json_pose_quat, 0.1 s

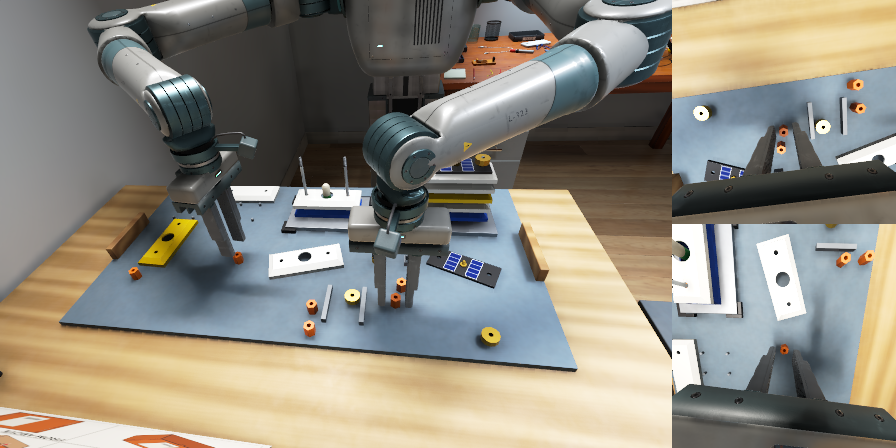R 619 -316 921, 0 0 -100, 99 -12 0, 31. L 696 -14 891, 0 -1 -100, 1 -100 1, 31. Base. Camera 1049 -15 1344, -75 -17 -64, -15 98 -9
{"right": {"position": [0.619, -0.316, 0.921], "rotation": [0.002, -0.749, -0.663, -0.001], "gripper": 0.031}, "left": {"position": [0.696, -0.014, 0.891], "rotation": [0.003, 1.000, 0.005, 0.001], "gripper": 0.031}, "base": [0.000, 0.000, 0.000]}

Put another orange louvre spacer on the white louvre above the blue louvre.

{"right": {"position": [0.619, -0.315, 0.914], "rotation": [0.003, -0.760, -0.649, -0.001]}}
